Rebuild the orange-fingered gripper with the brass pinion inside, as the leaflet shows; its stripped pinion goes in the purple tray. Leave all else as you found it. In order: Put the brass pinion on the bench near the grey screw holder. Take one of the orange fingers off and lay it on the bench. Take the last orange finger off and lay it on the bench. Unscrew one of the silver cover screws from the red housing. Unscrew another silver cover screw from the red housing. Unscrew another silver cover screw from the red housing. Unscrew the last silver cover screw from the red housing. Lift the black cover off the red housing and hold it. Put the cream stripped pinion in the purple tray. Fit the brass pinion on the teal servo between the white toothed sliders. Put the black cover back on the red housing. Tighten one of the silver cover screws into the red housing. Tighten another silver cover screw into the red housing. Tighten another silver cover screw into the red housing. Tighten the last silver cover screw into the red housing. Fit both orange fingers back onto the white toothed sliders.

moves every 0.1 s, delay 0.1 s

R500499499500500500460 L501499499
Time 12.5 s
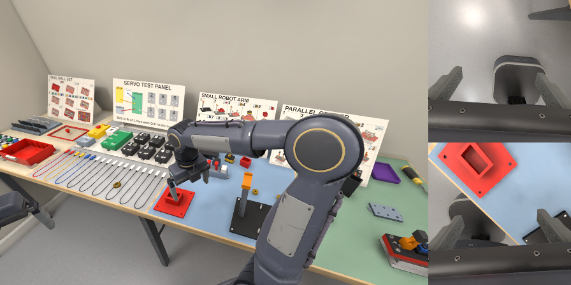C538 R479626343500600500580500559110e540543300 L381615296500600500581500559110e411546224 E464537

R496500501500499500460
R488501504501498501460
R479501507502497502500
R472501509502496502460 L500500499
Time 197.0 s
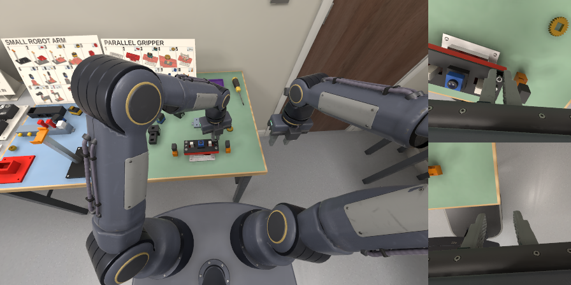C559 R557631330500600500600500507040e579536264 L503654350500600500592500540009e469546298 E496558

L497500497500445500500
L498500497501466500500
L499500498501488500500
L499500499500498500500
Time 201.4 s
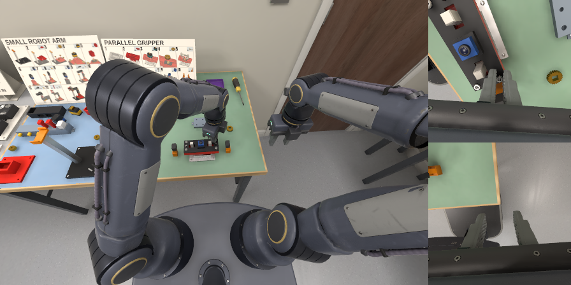C559 R557631330500600500600500507040e579536264 L502654349500600500539500592010e476546294 E496558

L499499499500501500510
L499499498500501500507
hold
hold
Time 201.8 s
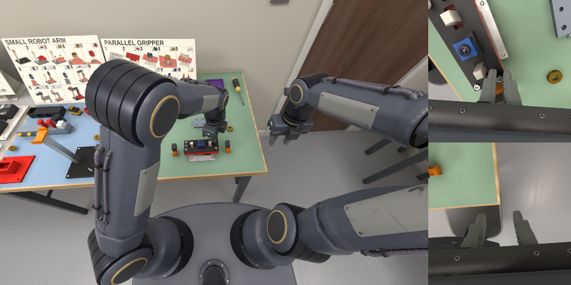C559 R557631330500600500600500507040e579536264 L502654349500600500540500592010e476546294 E496558

hold
hold
L500500500500504500500
L500500501500524500500
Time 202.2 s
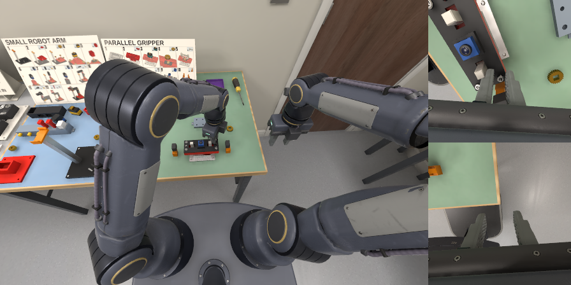C559 R557631330500600500600500507040e579536264 L502654349500600500541500591017e475546294 E496558

L501500501500545500500
L501499501500556500500
L502499501500558500500
L502499501500558500500
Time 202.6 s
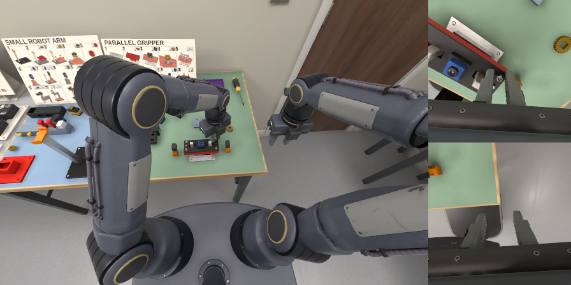C559 R557631331500600500600500507040e579536264 L503654350500600500588500547017e470546297 E496558

L502499500500558500500
L502499499500558500500
L502499498500559500500
L502500497500558500500
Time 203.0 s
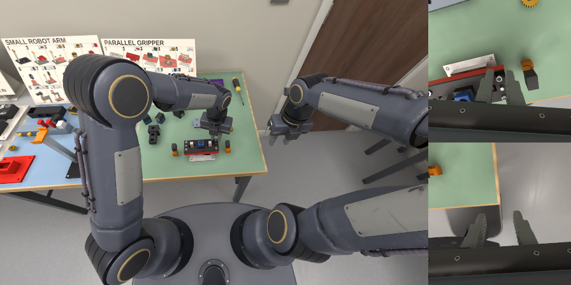C559 R557631330500600500600500507040e579536264 L504654350500600500593500464017e463548302 E496558

L502500497500555500500
L501499498500535500500
L500499499500513500500
hold
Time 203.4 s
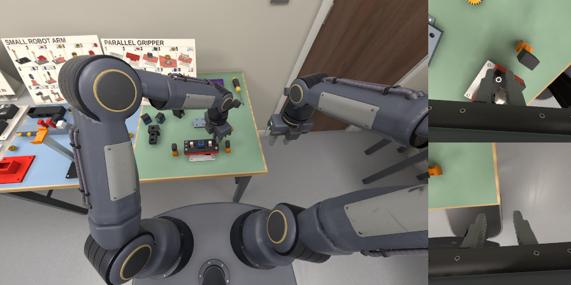C559 R557631330500600500600500507040e579536264 L505654349500600500554500416017e458549306 E496558

hold
L499499499500500500490
hold
hold
hold
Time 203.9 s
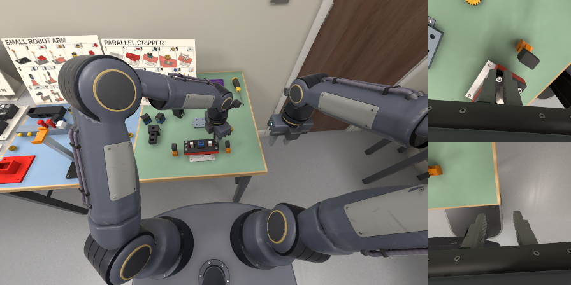C559 R557631330500600500600500507040e579536264 L504654349500600500553500415010e457550306 E496558

L500500499500496499500
L499500500500476499500
L498500500500454500500
L497500500500443500500
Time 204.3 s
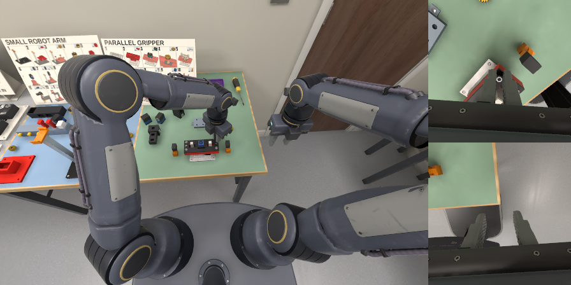C559 R557631330500600500600500507040e579536264 L504654350500600500571500430009e458549306 E496558

L497500500500440500500
L496500499500442500500
L496500499500441500500
L496500498500441500500
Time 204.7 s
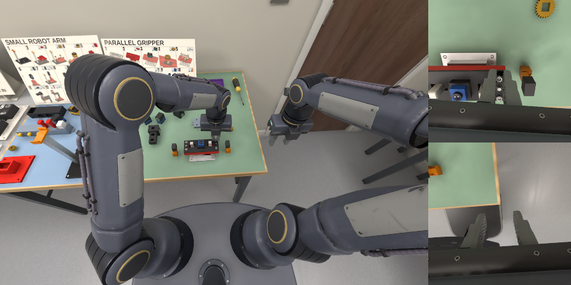C559 R557631330500600500600500507040e579536264 L503654350500600500600500509009e465547301 E496558

L497500497500442500500
L497500497500441500500
L497499497500445500500
L498499498500464500500
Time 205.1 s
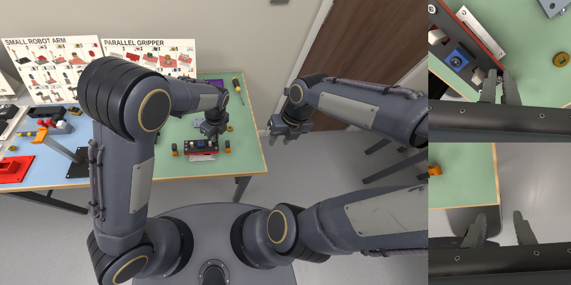C559 R557631330500600500600500507040e579536264 L502654349500600500559500581009e472546296 E496558

L499498498
L499498499
hold
hold
L499500499500500500500
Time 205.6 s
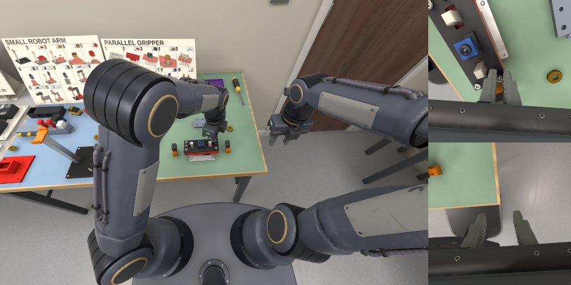C559 R557631330500600500600500507040e579536264 L502653349500600500540500592009e475545294 E496558

L499501499
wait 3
L499500499500500500507
hold
hold
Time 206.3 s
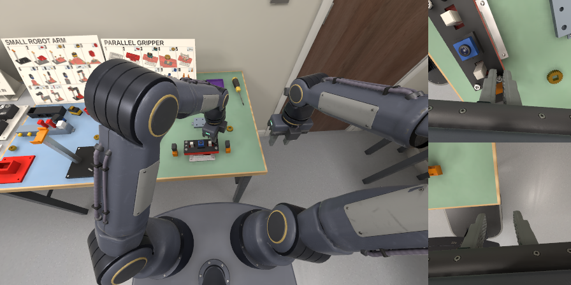C559 R557631330500600500600500507040e579536264 L502654349500600500540500592009e475546294 E496558

hold
L500494499500509500500
L500485500500525500500
L497480501500536500500
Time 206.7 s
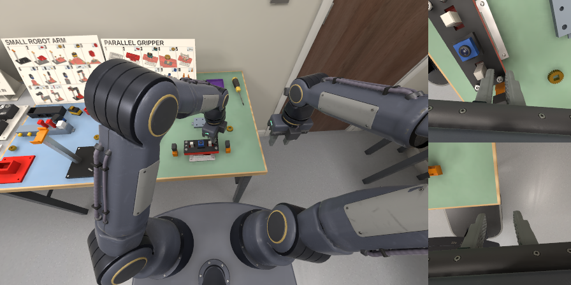C559 R557631331500600500600500507040e579536264 L502653349500600500544500590016e475545294 E496558

L491484500500537500500
L481489499500538500500
L471495497500541500500
L463499496500544500500
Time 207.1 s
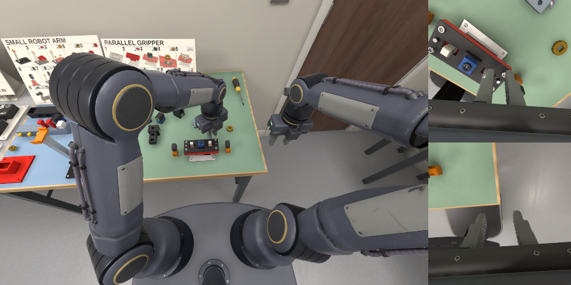C559 R557631331500600500600500507040e579536264 L498647349500600500584500554016e465543294 E496558

L458500496500548500500
L459500497500548500500
L465500497500543500500
L474503497500540500500
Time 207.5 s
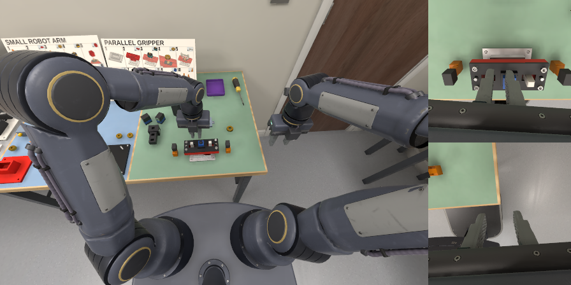C559 R557631330500600500600500507040e579536264 L482646348500600500599500489016e450541294 E496558

L483509497500540500500
L492514497500540500500
L497518498500540500500
L500516498500532500500
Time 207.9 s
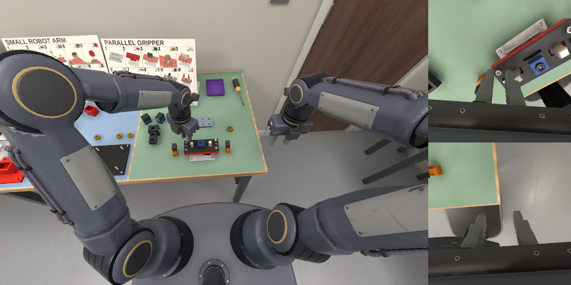C559 R557631331500600500600500507040e579536264 L474650348500600500577500436016e441542296 E496558

L500509498500517500500
L501502499500506500500
L500500499
hold
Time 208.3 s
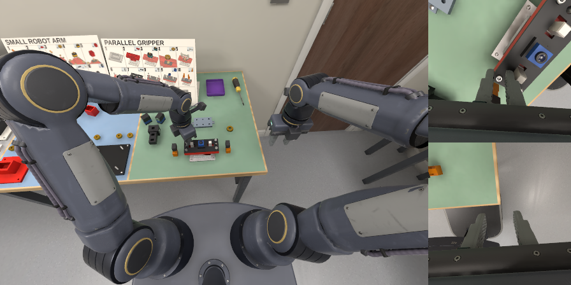C559 R557631330500600500600500507040e579536264 L474655347500600500553499415016e440544299 E496558

hold
hold
L500499500501500500484
hold
hold
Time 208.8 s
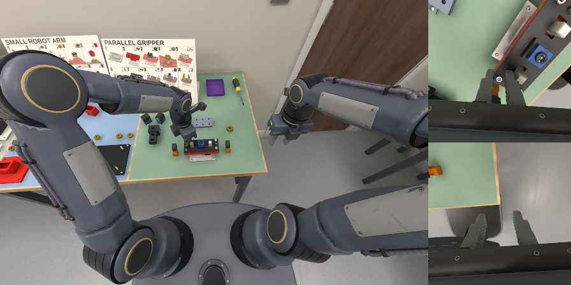C559 R557631330500600500600500507040e579536264 L474655347500600500553500415016e440544299 E496558

hold
hold
hold
L499499499500487500500
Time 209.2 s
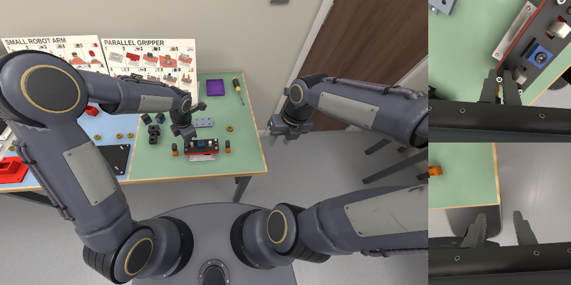C559 R557631330500600500600500507040e579536264 L474655347500600500553500415009e440544299 E496558

L499499500500464500500
L498499501499448500500
L497499501500442500500e520495495
L497499500500441500500
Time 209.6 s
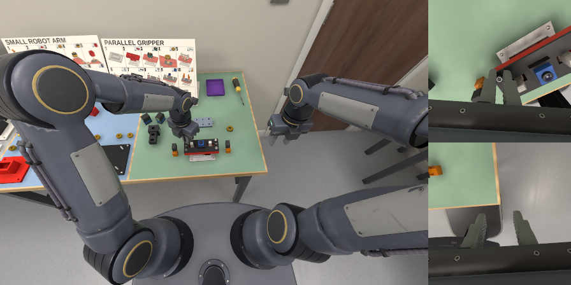C559 R557631330500600500600500507040e579536264 L474655348500600500590500457009e443543298 E496558

L497499500500442500500
L497499499500442500500
L497499498500442500500
L497499498500441500500
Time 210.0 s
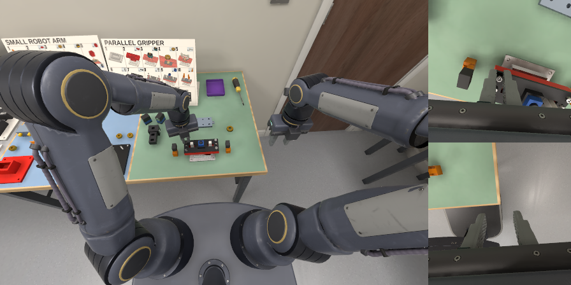C559 R557631330500600500600500507040e579536264 L472655348500600500591500540009e451542295 E496558

L497499497500441500500
L498499497500454501500
L499499498500477501500
L499499499500494500500
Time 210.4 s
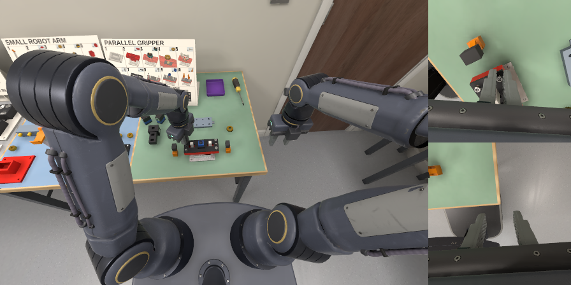C559 R557631330500600500600500507040e579536264 L472655347500600500541500591009e459541293 E496558

hold
hold
L499499499500500500510
L499499499500500500507
hold
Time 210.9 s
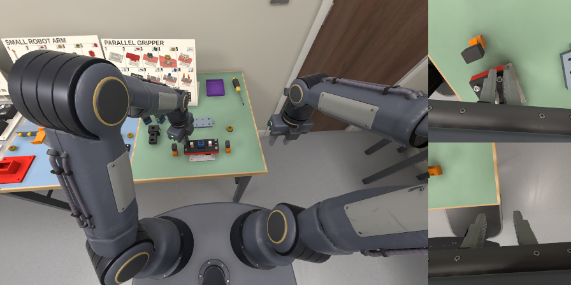C559 R557631330500600500600500507040e579536264 L472655347500600500540500592009e460541293 E496558

hold
L500499500500513500500
L501499501500536500500
L502500501500553500500
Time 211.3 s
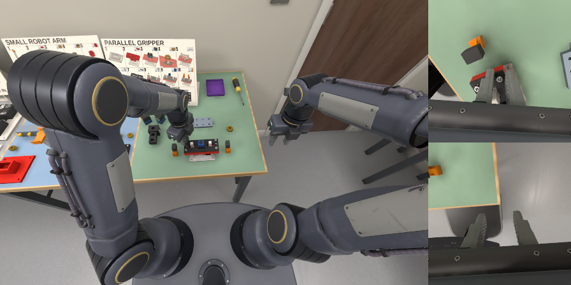C559 R557631330500600500600500507040e579536264 L472654347500600500546500589016e459541293 E496558

L502500501501559500500
L502499501501559500500
L502499500500559500500
L503500499500558500500
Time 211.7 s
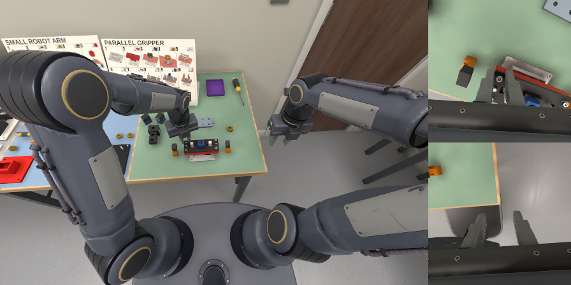C559 R557631330500600500600500507040e579536264 L472654348500600500596500527016e451542295 E496558

L503500498500558500500
L502499497500559500500
L502499497500559500500
L501499498500545500500
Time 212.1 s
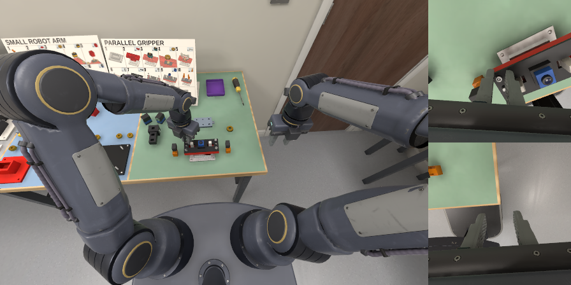C559 R557631330500600500600500507040e579536264 L474655348500600500583500444016e443543298 E496558

L500500499500523500500
L500499499500506500500
hold
hold
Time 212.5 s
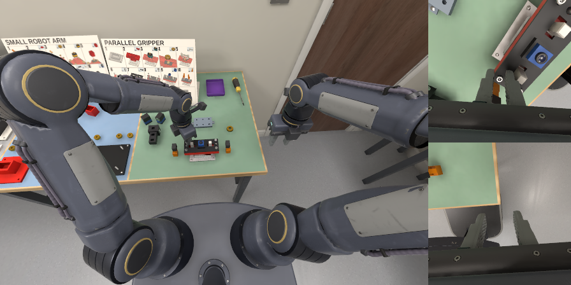C559 R557631330500600500600500507040e579536264 L474655347500600500553500415016e440544299 E496558

L500500499500499500490
hold
hold
hold
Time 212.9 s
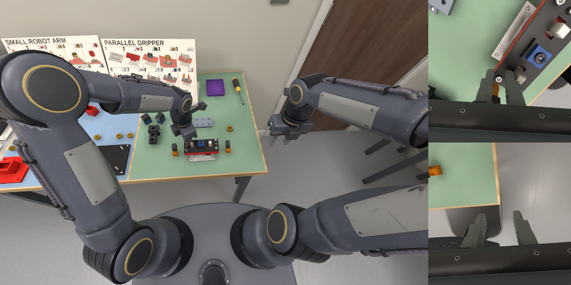C559 R557631330500600500600500507040e579536264 L474655347500600500554500416015e440544299 E496558

hold
hold
L499499499500487500500
L499499500500464500500
L498499500500448500500
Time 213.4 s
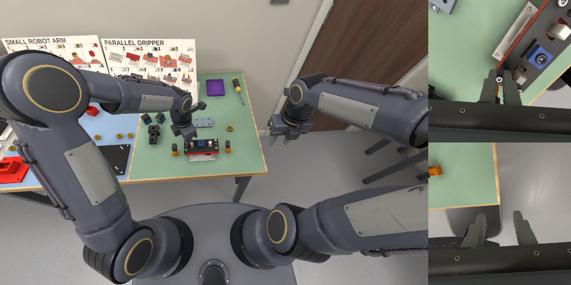C559 R557631330500600500600500507040e579536264 L474655347500600500560500420009e441544299 E496558

L497499500500443500500
L497499500500441500500
L497500499500441500500
L497500498500441500500
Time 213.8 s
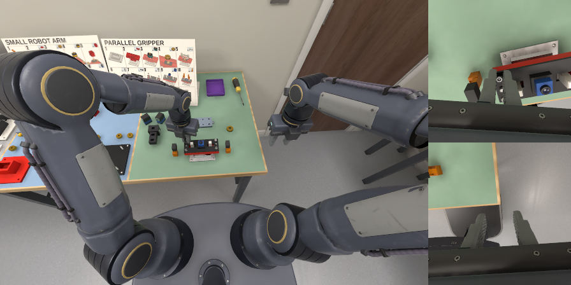C558 R557627334500600500600500508040e579532268 L473651351500600500599500487009e447539299 E496558

L497500498500441500500e523497493
L497500497500441500500
L498499497500441500500
L499499497500455500500
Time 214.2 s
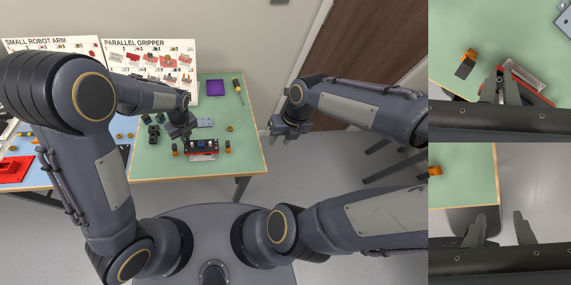C559 R557631330500600500600500507040e579536264 L472654348500600500574500568009e456541294 E496558

L499499498500478500500
hold
hold
L500499499500500500510
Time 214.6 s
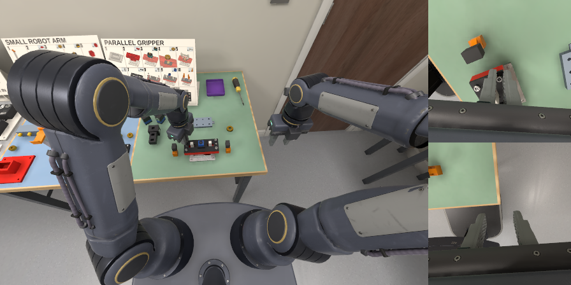C559 R557631330500600500600500507040e579536264 L472654347500600500540500592009e460541292 E496558

L500499499500500500507
hold
hold
L500500499500504500500
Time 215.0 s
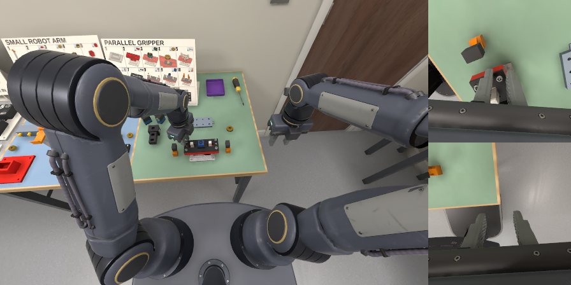C559 R557631330500600500600500507040e579536264 L472654347500600500540500592018e460541292 E496558

L500500500500524500500
L501500501500546500500
L501499501500557500500
L502499501500559500500
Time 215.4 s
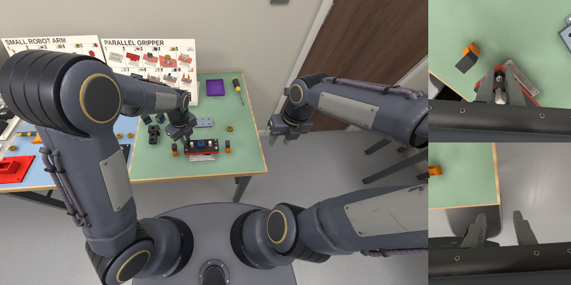C559 R557631331500600500600500507040e579536264 L472655348500600500576500565016e456541293 E496558

L502499501500558500500
L502500500500559500500
L502500499500558500500
L503499498500558500500
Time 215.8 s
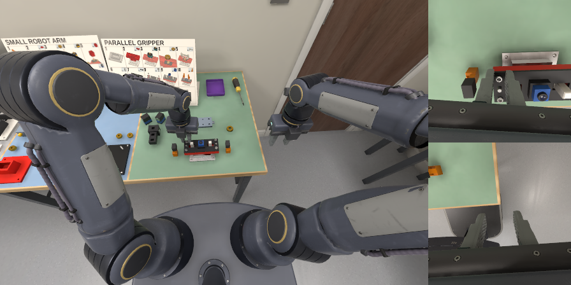C559 R557631330500600500600500507040e579536264 L473654348500600500599500485016e448542296 E496558

L503499497500560500500
L502499497500555500500
L500500498500534500500
hold
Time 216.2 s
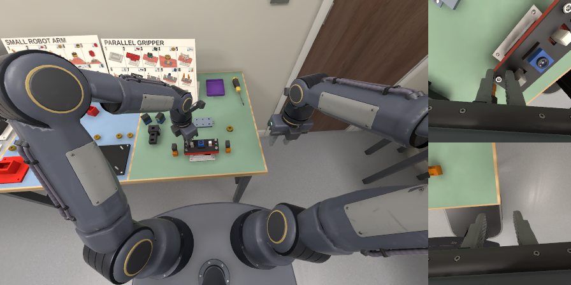C559 R557631330500600500600500507040e579536264 L474654347500600500557500418016e441544298 E496558

L500499499
L500499499500500500500
hold
hold
L500500499501500500490
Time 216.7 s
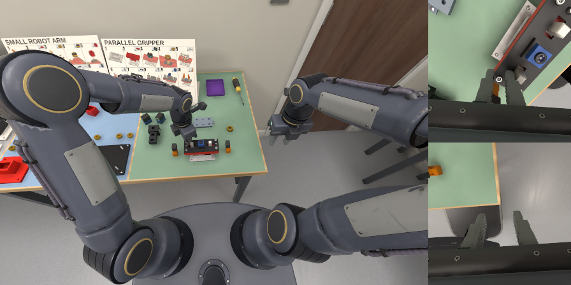C559 R557631330500600500600500507040e579536264 L474654347500600500553500415016e441544299 E496558

hold
L500499499
hold
hold
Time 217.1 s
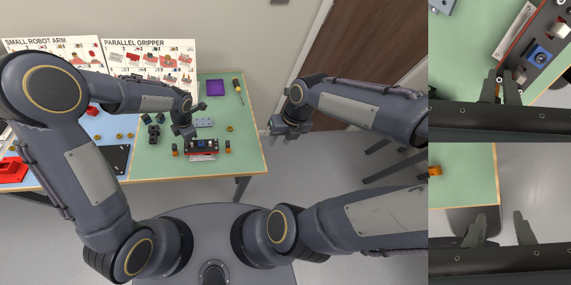C559 R557631330500600500600500507040e579536264 L474654347500600500553501415010e441544299 E496558

hold
L500499499500496500500
L499499500500476499500
L498499500500454499500
L497499500500443500500
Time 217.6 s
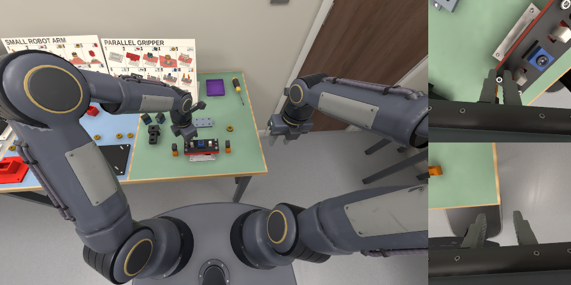C559 R557631330500600500600500507040e579536264 L474654348500600500565500424009e442544298 E496558

L497499500499441500500
L497499499499442500500
L497499499500442500500
L497499498500441500500
